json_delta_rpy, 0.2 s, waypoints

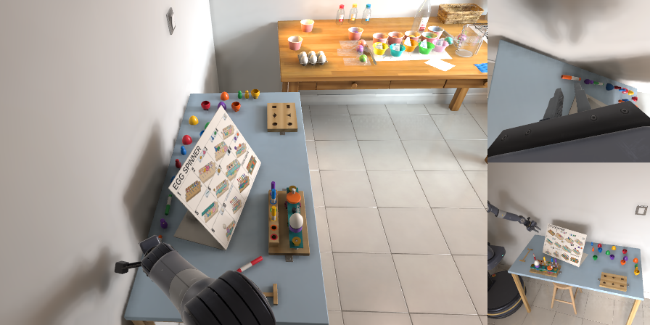R 493 364 136, 52 38 -77, 66 40 64, 25. Base. Camera 20 66 957, 71 4 -70, 1 -100 -5

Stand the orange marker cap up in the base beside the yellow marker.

{"arm": {"position": {"x": 0.0, "y": -0.4, "z": 0.1}}, "base": {"forward": 1.5, "left": 14.5, "turn_left": -1.9}}
